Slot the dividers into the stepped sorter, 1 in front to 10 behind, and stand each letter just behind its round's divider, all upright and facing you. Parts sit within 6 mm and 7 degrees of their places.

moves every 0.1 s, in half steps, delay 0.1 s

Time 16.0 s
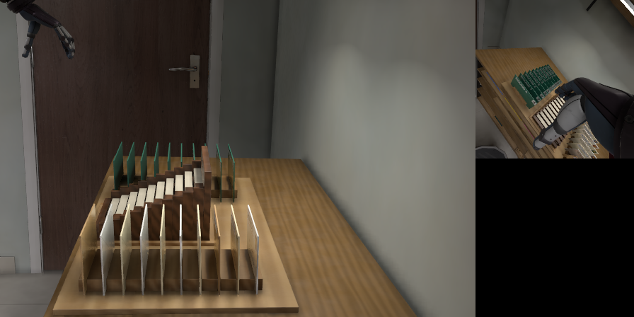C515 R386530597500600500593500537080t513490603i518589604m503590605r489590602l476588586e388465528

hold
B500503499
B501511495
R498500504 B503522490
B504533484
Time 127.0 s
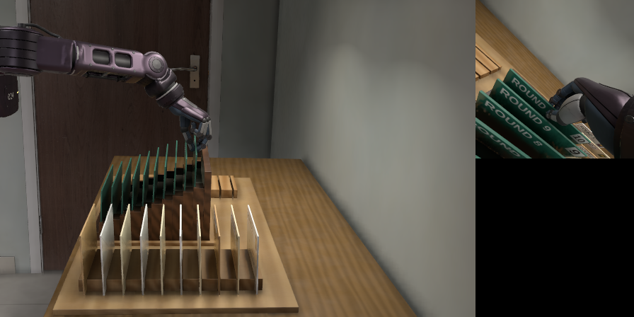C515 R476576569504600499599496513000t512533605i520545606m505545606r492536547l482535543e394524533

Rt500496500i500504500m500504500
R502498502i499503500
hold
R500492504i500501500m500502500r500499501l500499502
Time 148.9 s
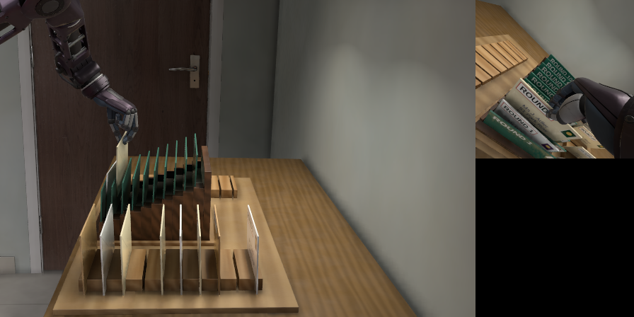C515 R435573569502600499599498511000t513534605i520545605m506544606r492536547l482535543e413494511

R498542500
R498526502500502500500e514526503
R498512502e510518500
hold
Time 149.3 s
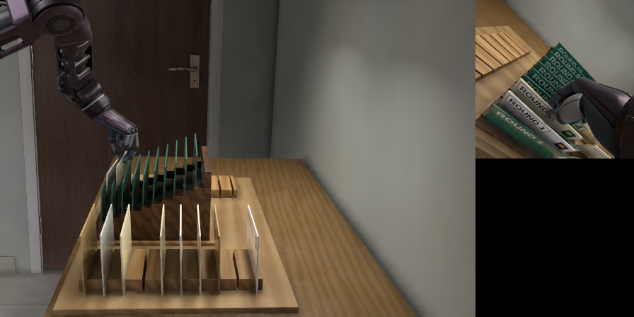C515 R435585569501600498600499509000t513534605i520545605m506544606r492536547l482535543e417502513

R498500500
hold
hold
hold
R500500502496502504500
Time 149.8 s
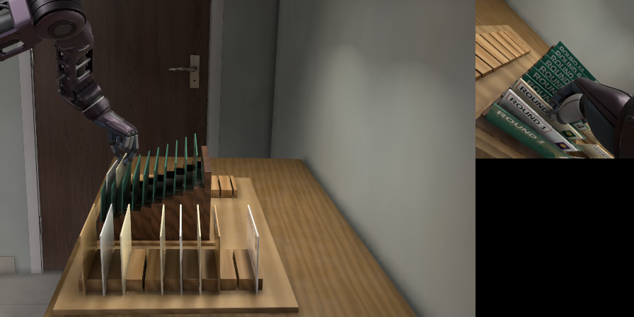C515 R435586569501600499600499509000t513534605i520545605m506544606r492536547l482535543e418503513

R502502502494502506500
R502504504
R500506502t500510497i499496499m499494497
Rt500503499i500499500m500498499
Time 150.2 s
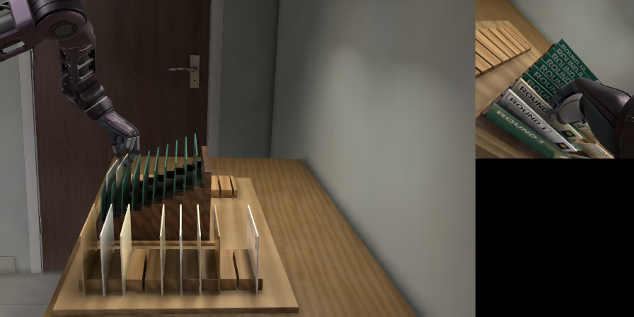C515 R436586569498600496600502508000t513534605i519545605m506544606r492536547l482535543e418503514

Rt500499500i500501500m500501500
Rt500497500i500503500m500503500
Rt500496500i500504500m500504500
hold
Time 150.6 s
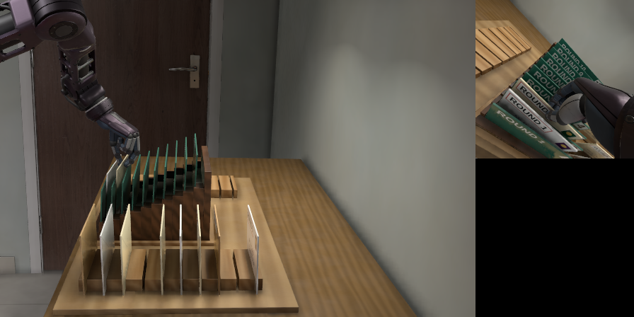C515 R436587569498600496600502508003t513532605i520548605m506546606r492536547l482535543e418503514

Ri500501500m500504500r500500501l500499502
R498500502m500502499r500499503
Rr500498506l500498505
Rl500500503
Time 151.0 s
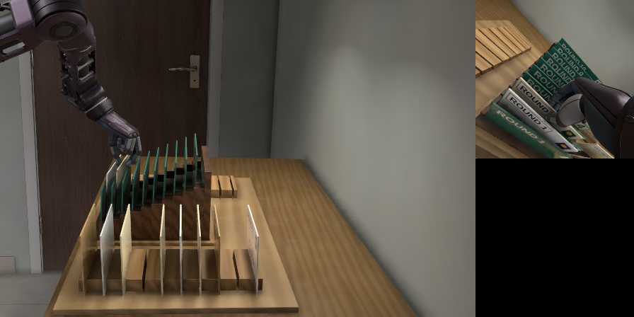C515 R436587569498600496600502508008t513529605i520549605m506550606r492535549l482534544e418503514

Rr500500503l500500502
Rr500500502l500500501
Rr500500502l500500501
Ri500501500l500500501
R500498500r500500502l501499503
R500492500l501499502
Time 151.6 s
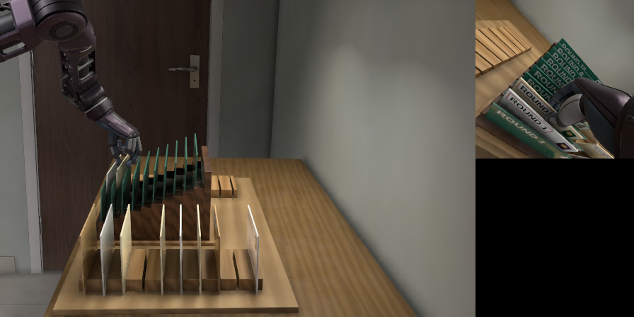C515 R436587569498600496600502508008t513529605i520550605m506550605r492534554l482533548e418503514

R498482502
R498470502
R498458496
R497444474
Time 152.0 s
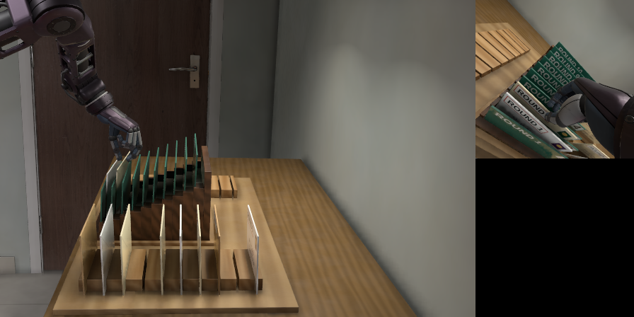C515 R436583569498600496600502508008t513529605i520550605m506550605r492534556l482533550e417501513

R496436448t500498500i500502500m500502500
R496446418502498498500
R497464398504498498500e463478384
R497480386504498500500
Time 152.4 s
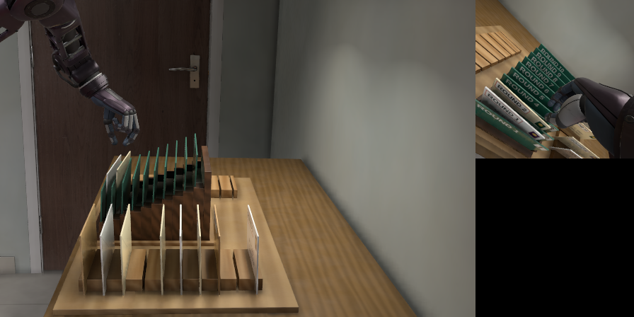C515 R436571557499600497600501508012t512527605i520552605m506552605r492534556l482533550e412494500

R497490386502498500500
R497502386502498500500e452536368
R497510390e448558370
R495520390e442582372
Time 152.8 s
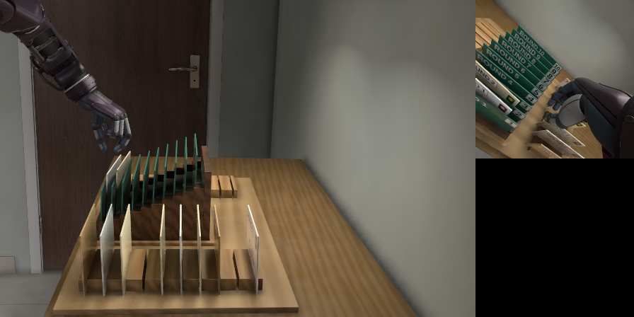C515 R435570533500600500600500510012t512527605i520552605m506552605r492534556l482533550e403496473

R493530390e433596381
R489540394e423602393
R486550403e418604412
R485558425e429594437
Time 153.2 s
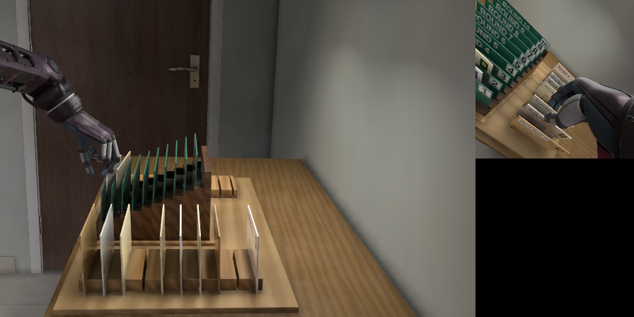C515 R434577510500600500599500510012t512527605i520552605m506552605r492534556l482533550e389515448

R488560449e448570462
R493550474
R498534492
R500516500
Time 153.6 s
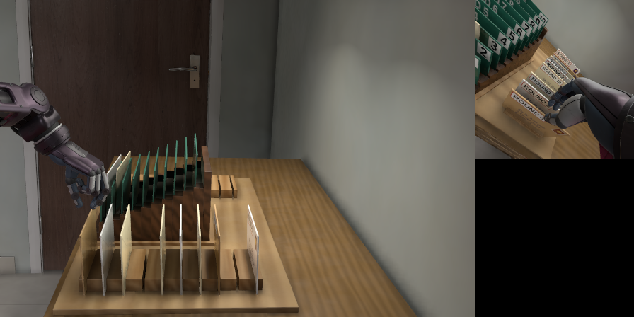C515 R432588501500600500600500510012t512527605i520552605m506552605r492534556l482533550e379529439

R500506502
hold
hold
R500508502
R500518502e500514498
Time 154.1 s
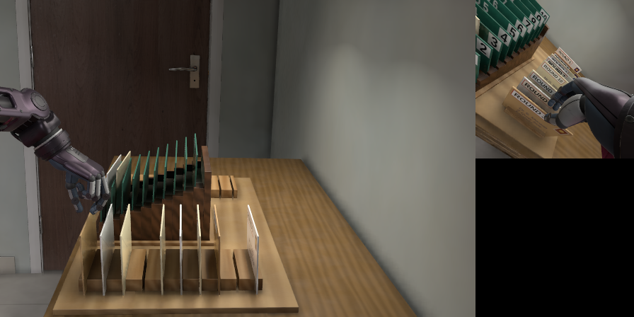C515 R432589500500600500600500510012t512527605i520552605m506552605r492534556l482533550e379530439

R498526502e502520500
R500528502t500507500i500496500m500495500
R500522502500500498500
R500514502t500507499i500496500m500495500
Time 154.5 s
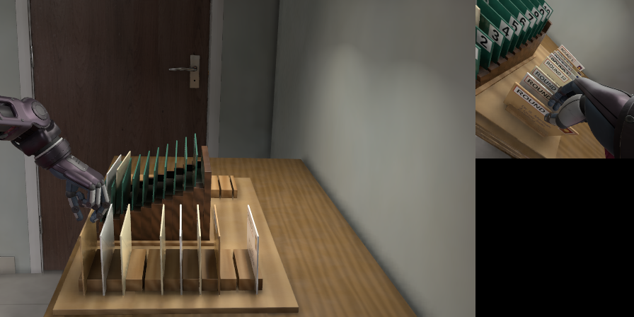C515 R432594500499600500600501510011t512528605i520552605m506551605r492534556l482533550e380533439

R498506502t500506499i500496500m500494500
Ri500496500m500494500
Rt500500499i500495500m499500499
Rt500503499i500499500m499497499
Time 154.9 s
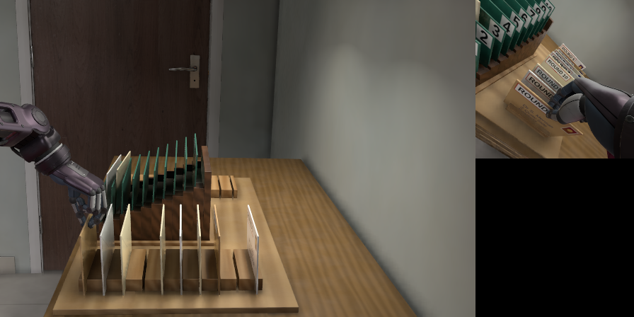C515 R432596500500600500600500510000t512534605i520547605m506546606r492534556l482533550e380534439

Rt501509497i499498499m499496498r500500499
R500498502t502514495i499497498m500493497r500500497l500500498
R500490502t502515495i499495498l501500498
R500476502i499495498m499493497
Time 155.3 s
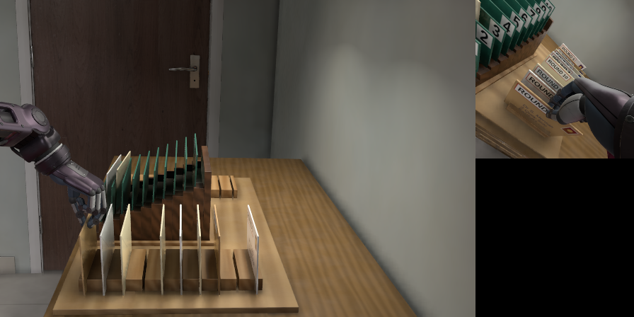C515 R432596500500600500600500510000t513534604i520546605m505546606r492534555l482533549e380534439

R498452504t501513495m499493496r500500498l501500498
R500430510m499492496r500500498
R505412522
R508404538i499494497r500500498l500500498
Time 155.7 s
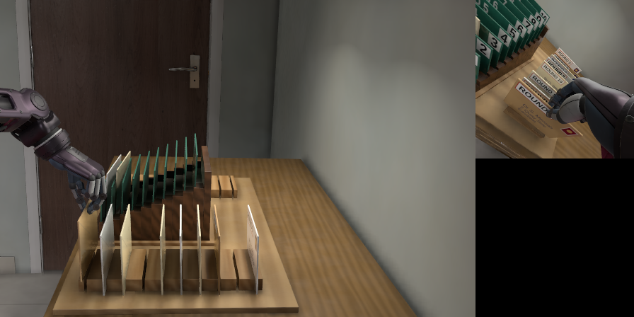C515 R432587501500600500600500510000t513535604i520546605m506545606r492534552l483533547e379531439

R510404554
R511408566e550424544
R509418578i499494498m499493497r500500498l500501498e551402558
R508424586e543386572
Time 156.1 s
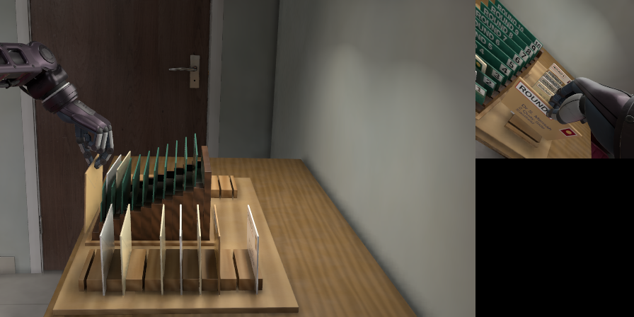C515 R434568511500600500600500510000t513535604i520546605m506545606r492533550l483533545e387520445

R506434592e536392582
R506440596e528398593
R506452600m499492496r500501499l500501500e528418597
R507460606e533438601
